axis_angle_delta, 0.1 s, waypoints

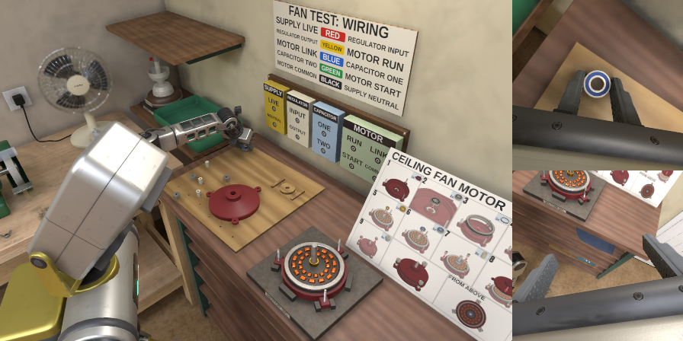R 269 -259 263, 66 46 -59, 74 -52 42, 110. L 469 700 26, 34 39 -86, 75 -66 0, 33. Base. Camera 267 -515 831, 15 78 -60, 97 -24 -7

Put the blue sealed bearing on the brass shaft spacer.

right position: 0.0 0.0 0.0
left position: 0.0 0.0 0.1; rotation: 0.03 0.32 -0.95 0.5; gripper: 2.9
